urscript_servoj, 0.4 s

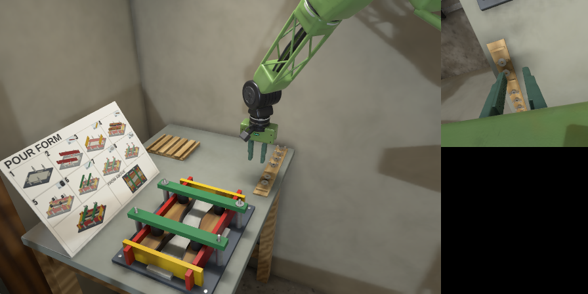R joints 8 62 82 1 36 -124, 994 -128 99, 1 0 -100, 90 43 1, 32. Torso joints 862. Base. Camera 417 516 663, 66 -55 -51, -65 -76 0
servoj([0.1378, 1.0834, 1.4252, 0.0089, 0.6271, -2.1644])
rq_move(177)
set_torso([0.862])
set_base([0.000, 0.000, 0.0000])

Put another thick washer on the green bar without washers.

servoj([0.1871, 1.1326, 1.4360, 0.0049, 0.5686, -2.2111])
rq_move(176)
set_base([0.000, 0.000, -0.0001])
